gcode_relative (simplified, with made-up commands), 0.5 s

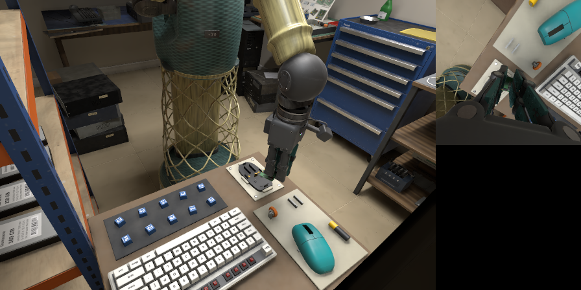R 838 6 92, 0 0 -100, 63 -78 0, 15. Camera 1224 -267 511, -75 23 -62, 26 96 4

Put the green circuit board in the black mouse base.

G91 G1 X-18.8 Y-8.9 Z-23.0 A0.0 B-0.4 C-19.6 S9.6
